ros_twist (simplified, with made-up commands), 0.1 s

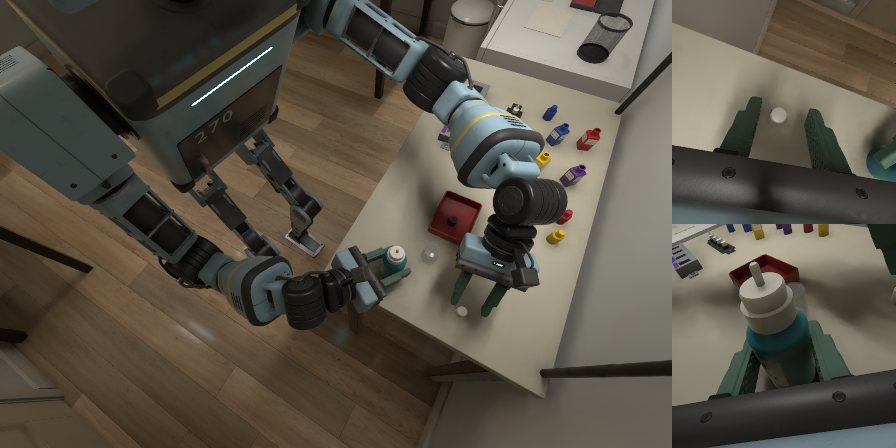R 521 5 841, 33 88 -34, 93 -36 0, 45. L 672 17 865, 16 -54 -83, -95 -31 1, 43. Base. Camera 596 -216 1442, -33 31 -89, 76 65 -6

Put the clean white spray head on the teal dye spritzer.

right_twist: {linear: {x: 0.000, y: 0.000, z: 0.000}, angular: {x: 0.00, y: 0.00, z: 0.00}}
right_gripper: {position: 0.034}
left_twist: {linear: {x: 0.008, y: -0.012, z: 0.000}, angular: {x: 0.00, y: 0.00, z: 0.00}}
left_gripper: {position: 0.043}
cmd_vel: {linear: {x: 0.000, y: 0.000}, angular: {z: 0.00}}
